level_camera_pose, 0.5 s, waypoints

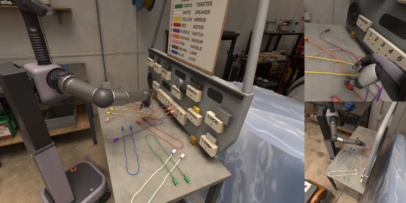R -52 569 953, -40 89 21, 58 7 81, 16, tips 13 19 104, 13 59 106, 5 36 62, -9 33 55. Base. Camera 673, 1 48 88, 100 -3 0
R487642488460589521558507581016t500500500i500500500m500500500r500500500 B500500500

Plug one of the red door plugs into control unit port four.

R495653481456577546573500569016
